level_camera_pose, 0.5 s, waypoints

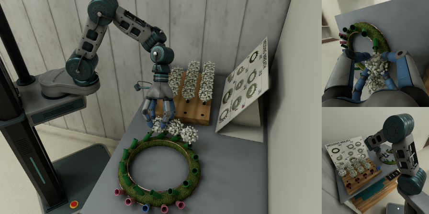R -24 698 728, -7 82 -57, 87 33 36, 45, tips 0 -32 157, 34 0 157, 0 32 158, -32 0 157. Base. Camera 796, -1 65 76, 100 2 0
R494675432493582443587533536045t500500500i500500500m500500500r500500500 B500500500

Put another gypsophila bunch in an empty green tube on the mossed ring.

R494673433493582443587533536071t500485500i514500500m500515500r486500500
